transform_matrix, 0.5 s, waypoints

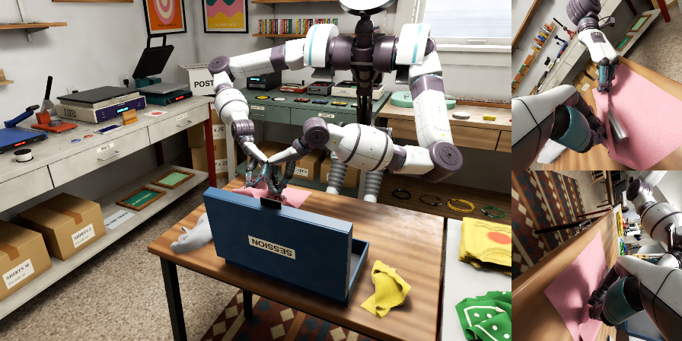R 579 -286 831, 72 0 -69, 0 100 0, 0, tips 20 46 154, 31 63 155, 6 58 153. L 643 -146 872, 30 -1 -96, 6 100 1, 0, tips 22 -54 152, 30 -66 155, 6 -60 154. Base. Camera 1655 294 1456, -80 -42 -42, -45 89 -2
right matrix: -0.693 -0.001 0.721 0.579 0.000 1.000 0.002 -0.286 -0.721 0.001 -0.693 0.831; gripper: 0.000; thumb: 0.020 0.046 0.154; index: 0.031 0.063 0.155; middle: 0.006 0.058 0.153
left matrix: -0.953 0.060 0.296 0.643 0.059 0.998 -0.012 -0.146 -0.296 0.006 -0.955 0.872; gripper: 0.000; thumb: 0.022 -0.054 0.152; index: 0.030 -0.066 0.155; middle: 0.006 -0.060 0.154
base: 0.000 0.000 0.000

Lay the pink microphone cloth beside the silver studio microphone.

right matrix: -0.693 0.000 0.721 0.579 0.000 1.000 0.001 -0.286 -0.721 0.001 -0.693 0.831; thumb: 0.023 0.071 0.146; index: 0.029 0.048 0.149; middle: 0.006 0.055 0.152
left matrix: -0.867 0.011 0.497 0.608 0.015 1.000 0.006 -0.137 -0.497 0.012 -0.868 0.868; thumb: 0.024 -0.076 0.143; index: 0.029 -0.049 0.148; middle: 0.006 -0.054 0.150
